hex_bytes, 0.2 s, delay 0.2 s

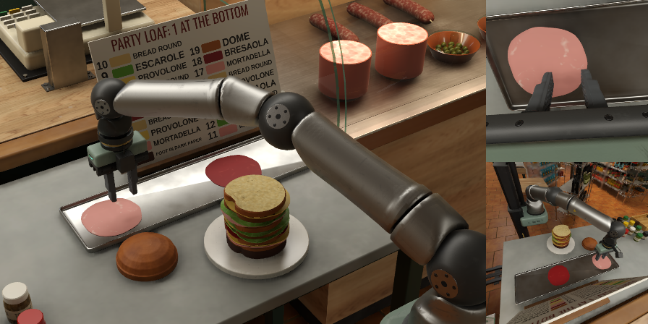R -257 1010 1329, 0 100 0, 85 0 53, 35. Camera 1070, -1 58 82, 100 1 0

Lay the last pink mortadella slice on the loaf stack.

8068058EE800800800ADA
